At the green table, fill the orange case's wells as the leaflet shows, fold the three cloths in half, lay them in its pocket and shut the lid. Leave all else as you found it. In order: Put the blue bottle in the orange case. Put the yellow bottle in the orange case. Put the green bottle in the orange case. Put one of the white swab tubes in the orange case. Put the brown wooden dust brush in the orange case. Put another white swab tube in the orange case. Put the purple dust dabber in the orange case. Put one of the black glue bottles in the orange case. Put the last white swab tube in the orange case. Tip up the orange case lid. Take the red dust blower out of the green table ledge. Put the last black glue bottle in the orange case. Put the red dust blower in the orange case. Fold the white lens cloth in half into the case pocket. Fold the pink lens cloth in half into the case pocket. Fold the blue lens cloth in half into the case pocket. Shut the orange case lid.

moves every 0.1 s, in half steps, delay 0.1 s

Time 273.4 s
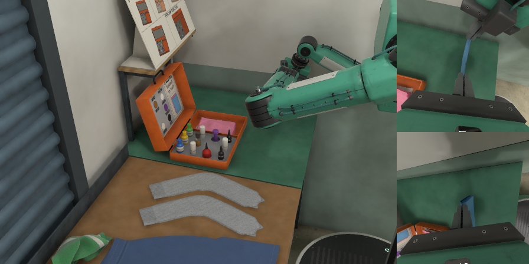C534 R588717662470593522592535479002e686702623 L580715633508579561597507478001e545654514

R451476460499484508500 L467476457500486500500
R449482462500484506500 L465482459500486500500
R451486463498482501500 L467488460499486498500e483494462
R449490464497480500500 L469490460497484497500e486496462
R446492464498480501500 L469492460499482496500e489500462
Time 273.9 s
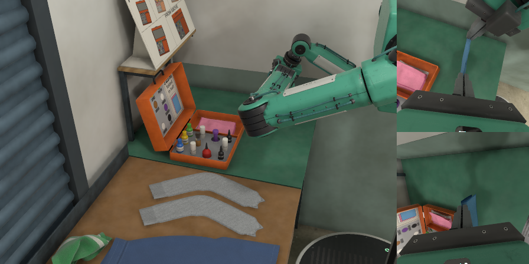C534 R575711652461591516591540493002e677703624 L570709622500579561599507491001e540653502

R447492461498478501500 L471494462499482496500
R448492463500476500500 L471494462498480494500
R445494465500476500500 L472494466498480494500
R445494468498476501500 L471494469499480496500
R445496468498476501500 L470496470500478497500
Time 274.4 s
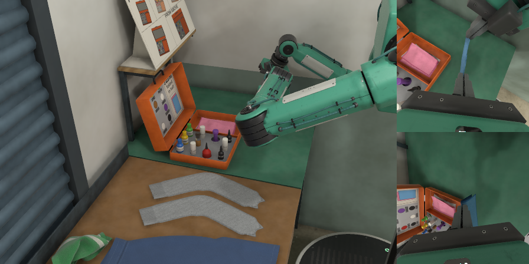C534 R559709642459591506591540512002e664703627 L561708612493580560600501509001e538654491

R446496467500476500500 L472496473500478497500
R445496468500474500500 L471498475500478497500
R444496471500474500500 L469498476502476499500
R444498471500474500500 L469498479502474499500
R443498472500474500500 L472498482502474499500
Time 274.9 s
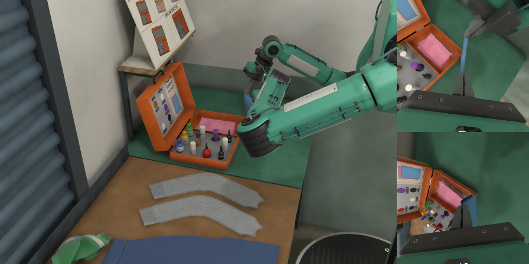C534 R544709634459591496585540533002e649700630 L553707605483580557595499530001e538657484

R443498472502474499500 L472498485502476499500e502506493
R445496475502474499500 L470498489502476499500
R447496477500472500500 L469498492500474497500
R448498478500472500500 L472498495500474497500
R450498482500472500500 L476498499502474499500
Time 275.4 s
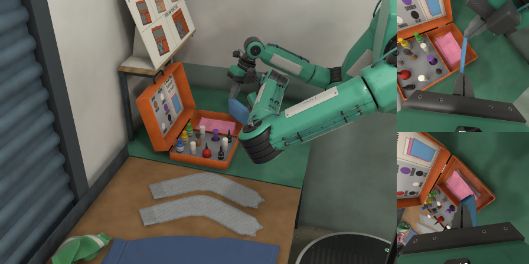C534 R528709627462592486574539554002e634696631 L544707602471580553585496552001e540660482

R452498483502470499500 L476500502502472499500
R452500483502470499500 L475500505503472497500
R453500482500470500500 L475500505503474497500
R453500485500472500500 L472502508503474500500e509506524
R453500487500472500500 L471500512503472500500e509504529
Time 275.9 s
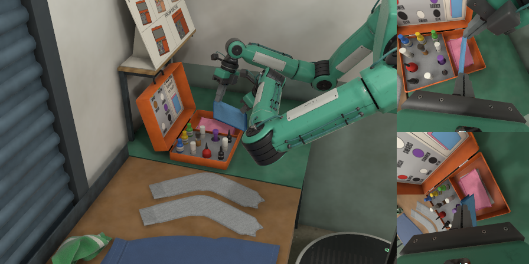C534 R514709622469592477557538573002e620689633 L537708602461580545569493572001e543664486

R450504490501472502500 L465504514500472500500e510506534
R448506491501474502500 L463506515500474500500e511506535
R454508495500478500500 L463508515501478502500e509502532
R461508497500482500500 L468510514501482502500
R469508497501488502500 L475508511500486500500
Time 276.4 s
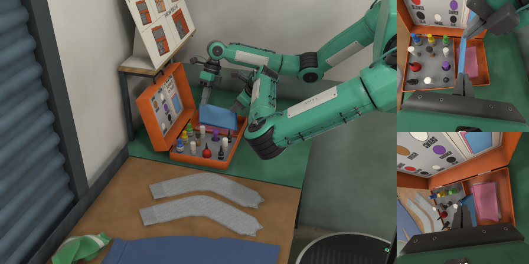C534 R500711619476592470537537585002e605679632 L527710606451580535549492587001e545665494

R479504500501492502500 L482504507500490500500
L493502504
R499498498
hold
hold
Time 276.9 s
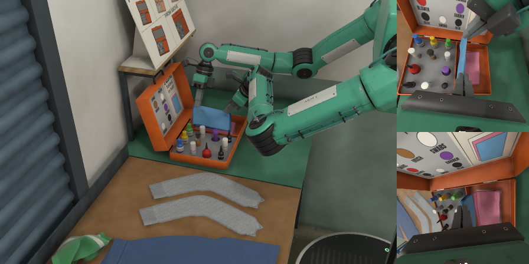C534 R494713619477592469530537588002e600674630 L522712608448580531542492590001e546666498

hold
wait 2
R503502497 L500502497
R503508497 L500508497498498501500
R500516497 L502516499
R500520497 L502520499497498503500
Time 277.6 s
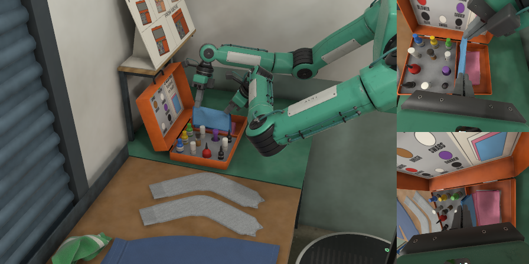C534 R495714619477592469531537588002e600675630 L522713608448580531542493591001e547666498

R502522496 L500522497497496503500
R503522497 L502522499497496503500
R504518505 L504518505
R506512513 L507512512
R510508521 L510508518
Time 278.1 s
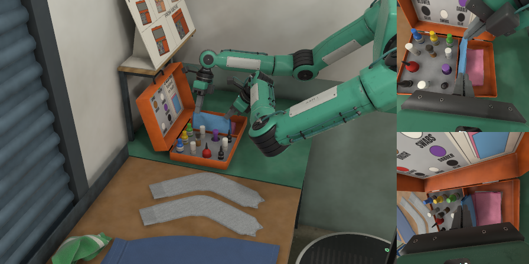C534 R494720619477592469530537588002e600676629 L522719609446580527540496592001e549668501

R512506524 L511508522e508496528
R511506522500498500500 L509506524
R510508521 L510506521502500499500
R508506519500498500500 L511508519
R509506516 L508508519503498500500
